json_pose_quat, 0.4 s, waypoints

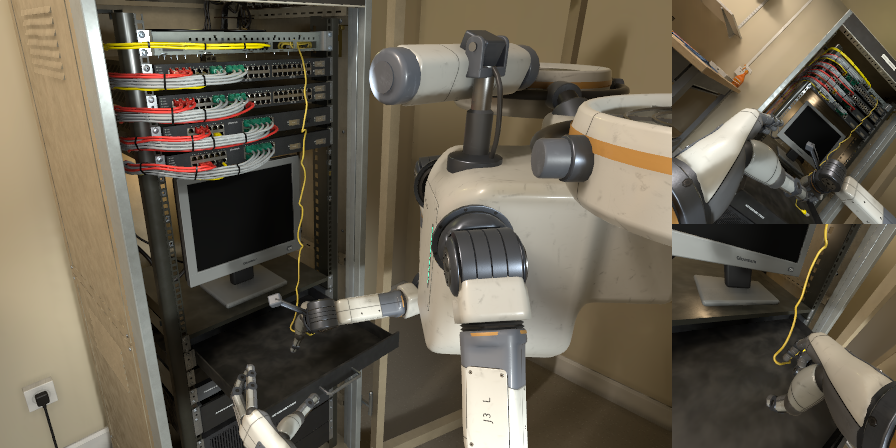R 355 -259 79, 35 -20 -91, -8 -98 18, 40, tips 15 9 124, 15 84 125, 6 44 74, -10 41 66, -22 39 59. L 336 75 216, -12 -99 10, -93 7 -37, 96, tips 15 12 123, 21 -106 124, 4 -106 125, -13 -107 122, -28 -104 102. Camera 209 699 765, 5 -93 -38, -100 -6 0
{"right": {"position": [0.355, -0.259, 0.079], "rotation": [0.096, 0.978, -0.025, 0.184], "gripper": 0.040, "thumb": [0.015, 0.009, 0.124], "index": [0.015, 0.084, 0.125], "middle": [0.006, 0.044, 0.074], "ring": [-0.010, 0.041, 0.066], "little": [-0.022, 0.039, 0.059]}, "left": {"position": [0.336, 0.075, 0.216], "rotation": [0.451, 0.344, -0.578, 0.587], "gripper": 0.096, "thumb": [0.015, 0.012, 0.123], "index": [0.021, -0.106, 0.124], "middle": [0.004, -0.106, 0.125], "ring": [-0.013, -0.107, 0.122], "little": [-0.028, -0.104, 0.102]}}

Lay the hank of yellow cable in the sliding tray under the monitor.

{"right": {"position": [0.329, -0.270, 0.179], "rotation": [0.133, 0.964, -0.073, 0.220], "little": [-0.021, 0.040, 0.059]}}
